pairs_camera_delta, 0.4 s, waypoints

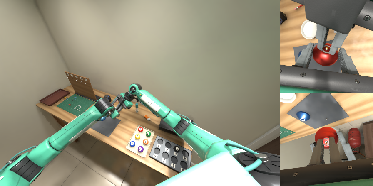R -161 124 715, -63 72 28, 53 67 -51, 13. L -175 137 716, 4 32 95, 67 69 -27, 54. Camera 1506, 0 -77 -63

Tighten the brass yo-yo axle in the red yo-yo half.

R: position x=+0 y=+0 z=-1 rotation rx=+0.1 ry=-0.1 rz=+0.0 grip=+7 | L: position x=+1 y=+0 z=+0 grip=-9
